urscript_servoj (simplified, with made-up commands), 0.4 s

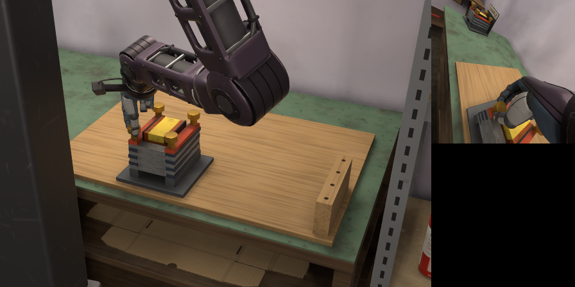R joints 4 29 -53 105 1 -52 33, 346 -30 133, -1 0 -100, 88 48 0, 19, tips 12 23 104, 19 54 106, 4 55 105, -8 36 47, -18 35 43. Torso joints 932. Base. Camera -607 -414 700, 84 19 -51, 23 -97 1
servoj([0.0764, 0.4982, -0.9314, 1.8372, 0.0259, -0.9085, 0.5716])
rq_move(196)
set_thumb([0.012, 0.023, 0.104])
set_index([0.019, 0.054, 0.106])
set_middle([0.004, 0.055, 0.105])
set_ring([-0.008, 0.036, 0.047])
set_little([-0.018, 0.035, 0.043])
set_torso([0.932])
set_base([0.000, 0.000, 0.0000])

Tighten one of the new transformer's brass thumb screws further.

servoj([0.0787, 0.5046, -0.9272, 1.8731, 0.0326, -0.9404, 0.5693])
rq_move(129)
set_thumb([0.012, 0.013, 0.104])
set_index([0.020, 0.066, 0.105])
set_middle([0.005, 0.064, 0.105])
set_ring([-0.008, 0.035, 0.050])
set_little([-0.018, 0.034, 0.046])
